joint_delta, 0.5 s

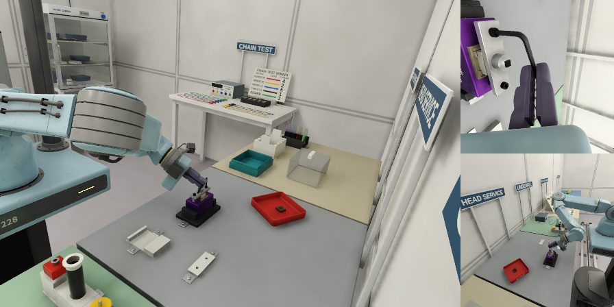R joints 2 78 66 137 68 -119 74, 440 314 117, 81 30 -50, 47 18 86, 3. Torso joints 575. Camera 824 -240 498, -44 81 -39, 85 51 10

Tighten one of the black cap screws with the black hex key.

R438484485484655386668497 T502
